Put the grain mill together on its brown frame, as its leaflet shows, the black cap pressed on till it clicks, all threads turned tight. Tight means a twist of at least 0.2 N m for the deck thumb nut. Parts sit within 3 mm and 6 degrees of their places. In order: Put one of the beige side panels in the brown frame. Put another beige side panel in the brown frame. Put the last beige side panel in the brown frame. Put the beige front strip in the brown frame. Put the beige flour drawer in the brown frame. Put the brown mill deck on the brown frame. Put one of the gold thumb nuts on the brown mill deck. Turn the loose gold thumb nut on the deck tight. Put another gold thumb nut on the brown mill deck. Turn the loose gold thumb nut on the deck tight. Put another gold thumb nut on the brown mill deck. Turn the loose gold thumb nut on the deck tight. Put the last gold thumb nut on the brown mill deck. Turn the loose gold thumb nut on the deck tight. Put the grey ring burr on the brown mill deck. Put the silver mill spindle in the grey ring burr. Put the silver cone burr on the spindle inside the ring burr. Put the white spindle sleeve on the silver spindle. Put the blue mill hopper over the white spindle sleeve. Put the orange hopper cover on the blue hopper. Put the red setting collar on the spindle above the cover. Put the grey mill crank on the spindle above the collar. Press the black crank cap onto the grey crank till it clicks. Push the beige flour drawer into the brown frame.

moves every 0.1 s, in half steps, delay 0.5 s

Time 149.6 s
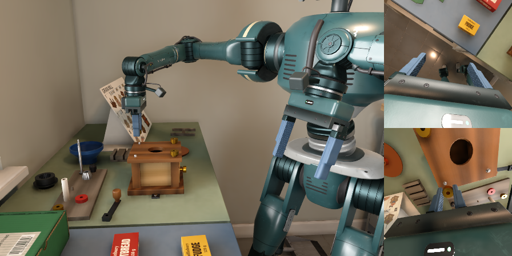C516 R456572486499600499505500400023e498506547 L548555378471595488462500592101e613508328

R500534500
R500538500
R499528498
R500514500498516501500
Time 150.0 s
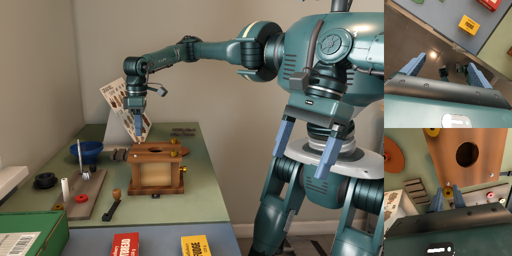C516 R456572486500600500506500400023e498506546 L548555378471595488462500593101e613508328

R499504498498538501500
R499502498500570500500
R499502498500598500500
R499502498500614500500
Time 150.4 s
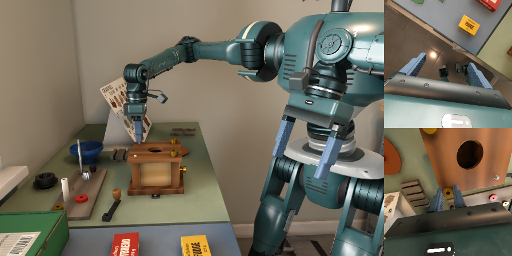C516 R456579486500600500505500400023e497506546 L548555378471595488462500593101e613508328

R499502498498620501500
R499502498498622501500
R499502498500622500500
R497502500500620500500
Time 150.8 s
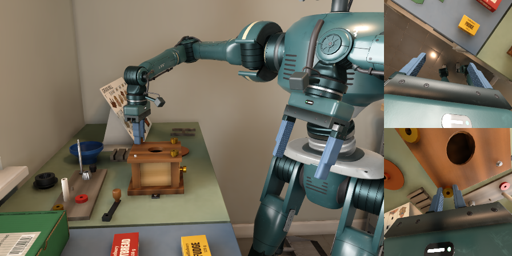C516 R456579486500600500460500409023e497506545 L548555378471595488462500593101e613508328

R497502500498620501500
R497502500498622501500
R497502500500622500500
R497502500500620500500
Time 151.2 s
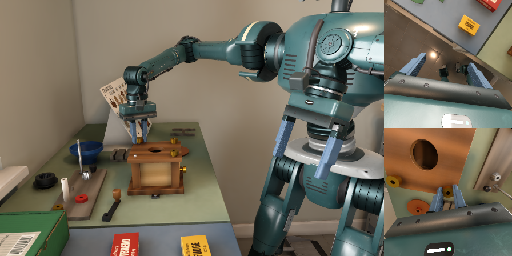C516 R455579486500600500401500484023e497506545 L548555378471595488462500593101e613508328

R497502500501620502500
R497502500501622502500
R497502500498622501500
R498502501498620501500
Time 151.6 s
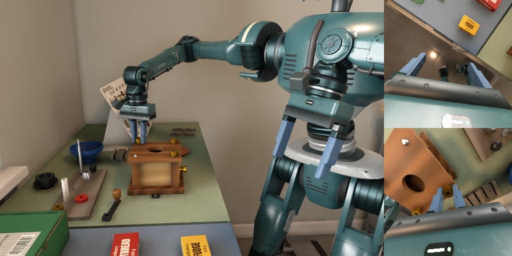C516 R455579486500600500418500557023e497506545 L548555378471595488462500592101e613508328

R498502501501620502500
R498502501500622500500
R498502501500622500500
R500500500500620500500
